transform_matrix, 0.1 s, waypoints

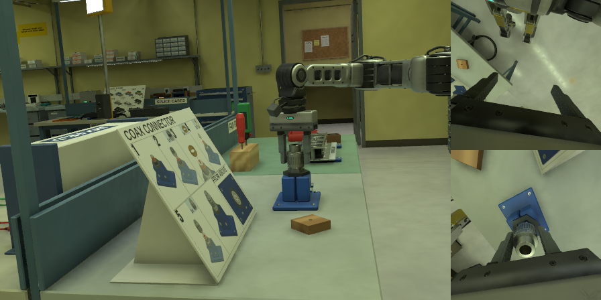R 312 -460 115, 0 0 -100, 66 -75 0, 49. L 246 133 379, 0 0 -100, 0 100 0, 110. Camera 954 638 347, -38 -91 -15, -92 39 -7
right matrix: 0.753 0.658 0.003 0.312 0.658 -0.753 -0.002 -0.460 0.001 0.003 -1.000 0.115; gripper: 0.049
left matrix: -1.000 -0.002 0.001 0.246 -0.002 1.000 -0.001 0.133 -0.001 -0.001 -1.000 0.379; gripper: 0.110

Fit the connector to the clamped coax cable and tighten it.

right matrix: 0.409 0.913 0.004 0.312 0.913 -0.409 -0.001 -0.461 0.001 0.004 -1.000 0.116
left matrix: -1.000 -0.001 0.001 0.246 -0.001 1.000 -0.001 0.133 -0.001 -0.001 -1.000 0.379
